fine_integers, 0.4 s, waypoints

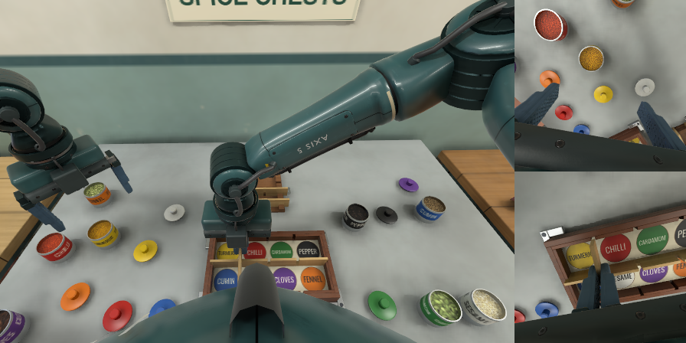R 324 33 65, -4 0 -100, 2 -100 0, 4. L 367 301 149, 0 0 -100, 70 -71 0, 110. Base. Head 0 46. Camera 110 0 500, 70 0 -72, 0 -100 0
32416,3283,6452,-31375,-295,603,382,36742,30075,14921,29038,11950,-10,11000,0,0,0,-12,8011

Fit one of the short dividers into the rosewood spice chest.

32439,3304,5757,-31380,-286,578,0,36725,30098,14913,29033,11951,-9,11000,-36,12,3,89,7922
